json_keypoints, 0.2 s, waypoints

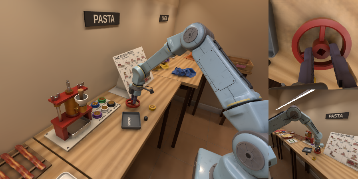R 573 -270 45, 9 11 -99, 74 -68 -1, 24. Base. Camera 266 385 528, 38 -79 -48, -88 -46 7
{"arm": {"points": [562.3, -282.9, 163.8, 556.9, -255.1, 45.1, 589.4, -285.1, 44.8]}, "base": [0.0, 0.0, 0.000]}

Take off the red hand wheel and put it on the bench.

{"arm": {"points": [561.8, -283.3, 148.7, 565.6, -264.0, 29.9, 580.3, -277.6, 29.9]}, "base": [0.0, -0.1, 0.000]}
